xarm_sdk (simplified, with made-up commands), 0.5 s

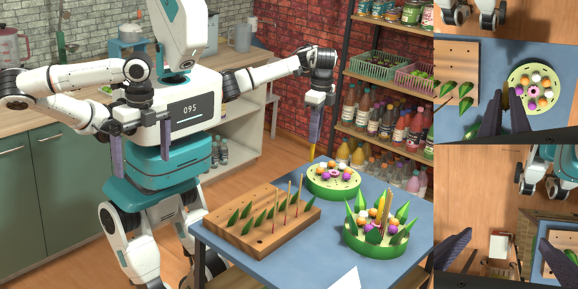R 303 -277 1107, 0 0 -100, 0 100 0, 128. L 403 297 1043, 0 -1 -100, -28 96 -1, 13. Base. Camera 1262 -897 1752, -66 60 -46, 66 75 3
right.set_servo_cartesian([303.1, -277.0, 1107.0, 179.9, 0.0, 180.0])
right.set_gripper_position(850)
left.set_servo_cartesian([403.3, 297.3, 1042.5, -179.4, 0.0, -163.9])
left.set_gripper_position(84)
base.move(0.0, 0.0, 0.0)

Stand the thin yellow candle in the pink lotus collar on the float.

right.set_servo_cartesian([303.3, -277.1, 1106.9, 180.0, 0.0, 180.0])
left.set_servo_cartesian([433.8, 388.5, 999.3, -180.2, -0.2, -177.4])
left.set_gripper_position(1)
